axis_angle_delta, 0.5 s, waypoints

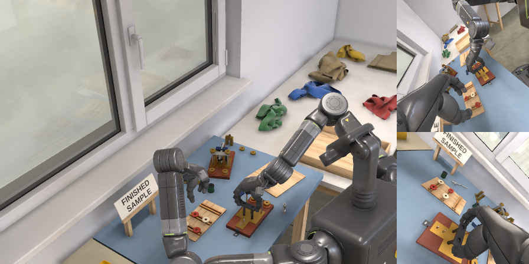R 428 38 76, 1 -1 -100, 97 24 0, 55, tips 15 9 125, 23 80 125, 7 79 125, -10 42 56, -22 42 51. L 451 255 248, 0 -1 -100, -25 97 0, 39, tips 15 -20 125, 24 -74 125, 7 -74 126, -10 -40 66, -22 -39 59. Base. Camera -361 931 1167, 64 -54 -54, -67 -75 -4

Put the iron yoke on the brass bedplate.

right position: -0.1 0.0 -3.5; gripper: 4.0; thumb: 0.1 1.4 -0.1; index: -0.1 -0.7 -0.1; middle: 0.0 -0.8 -0.2; ring: 0.0 0.0 0.0; little: 0.0 0.0 0.0
left position: 0.0 0.0 0.0; gripper: 3.9; thumb: 0.0 0.0 0.0; index: 0.0 0.0 0.0; ring: 0.0 0.0 -0.1; little: 0.0 0.0 0.0
